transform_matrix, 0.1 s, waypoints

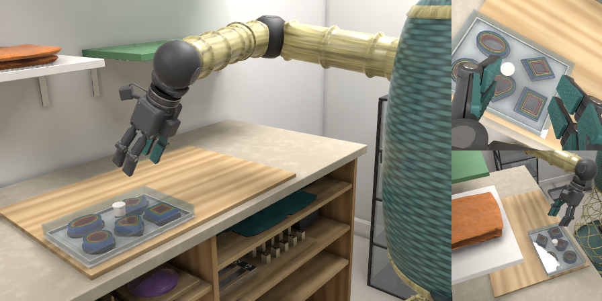R 662 162 170, 53 -2 -85, -3 -100 0, 70. Camera 47 834 469, 49 -82 -31, -86 -50 -4
matrix: 0.848 -0.029 0.528 0.662 -0.024 -1.000 -0.017 0.162 0.529 0.002 -0.849 0.170; gripper: 0.070

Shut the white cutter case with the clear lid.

matrix: 0.851 -0.023 0.525 0.661 -0.016 -1.000 -0.018 0.160 0.526 0.007 -0.851 0.174
